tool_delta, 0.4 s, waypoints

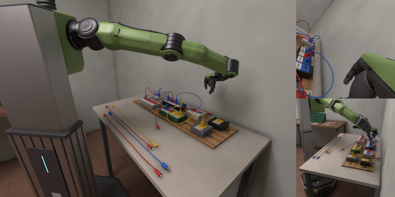R 353 255 795, 9 93 35, -14 -33 93, 19, tips 14 23 124, 16 71 126, 6 43 74, -10 40 66. Base. Camera 1258, -1 36 93, 100 2 0

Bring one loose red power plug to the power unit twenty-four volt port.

R509476567500501500499t500500500i500500500m500500500r500500500 B500500500
